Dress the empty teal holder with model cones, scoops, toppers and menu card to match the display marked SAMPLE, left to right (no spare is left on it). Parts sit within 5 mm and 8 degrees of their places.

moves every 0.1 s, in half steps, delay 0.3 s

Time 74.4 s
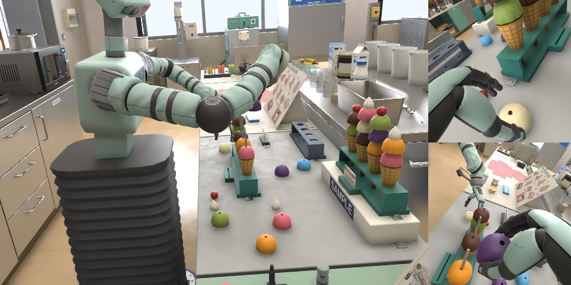C521 R527577542464593509525500597044t513511604i518566605m503569605e494560463 L504632617481593467413500549064t513499605i518422606m503423605e440563685

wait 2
R470506503502500500500
R447516509504498499500
R453514508504500499500 L497496496
R468508505
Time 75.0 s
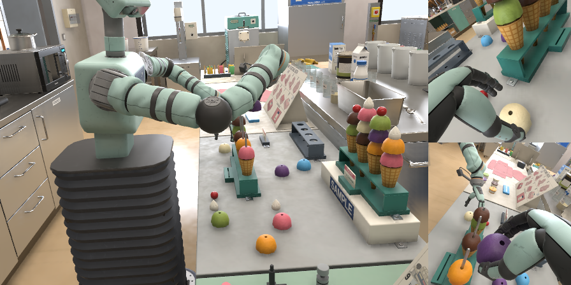C521 R527577542464593509525500597044t513511604i518566605m503569605e494560462 L504632617481593467413500549064t513499605i518422606m503423605e440563685

R484510503502500502500
R496518499
R498538498
R498558498e489546506
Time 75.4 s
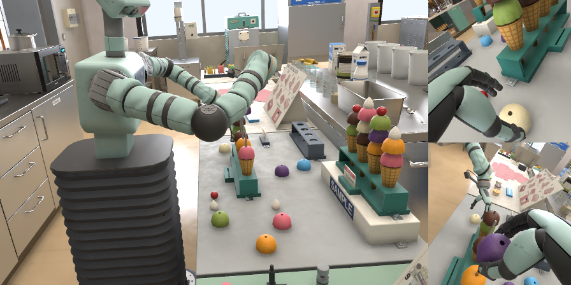C521 R518580543464593511525498597044t513511604i518566605m503569605e491564459 L504632616481593467413500549064t513499605i518422606m503423605e440563685

R498568498
R498568498
R498556498
R498538498
